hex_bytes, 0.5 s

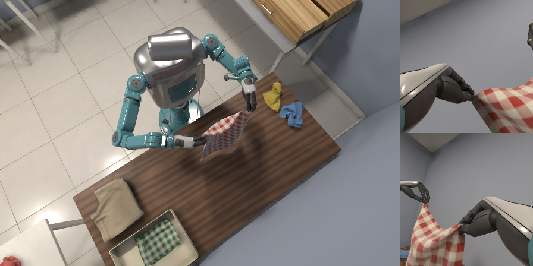R 19 972 267, 79 56 26, 61 -65 -45, 0, tips 14 41 125, 22 47 125, 6 48 126. L 235 931 403, 17 61 -77, -13 79 60, 0, tips 11 -41 125, 21 -45 124, 4 -50 126. Base. Camera 1487, 0 96 29, 100 0 0

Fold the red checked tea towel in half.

83885A76A723523808FFF8008008008008008008008008007F381F7D27FD76F78EFFF80E7807B47F38597D68008267E6800800800
